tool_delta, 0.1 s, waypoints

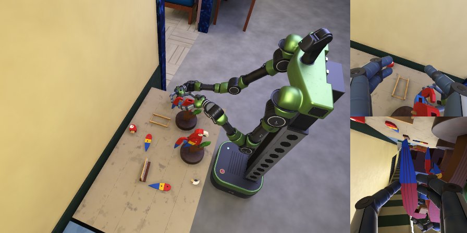R 31 1218 989, -30 1 -95, 91 32 -28, 27, tips 0 -23 146, 12 21 146, -12 22 146. L 67 1022 846, -94 23 23, 19 -19 96, 59, tips 0 39 145, 12 -38 147, -12 -38 147. Base. Camera 1366, 2 82 58, 100 -2 0

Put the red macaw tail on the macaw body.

R500502517501498500486t500510497i500492498m500491497 L500500500500500500499t500500500i500500500m500500500 B500500499
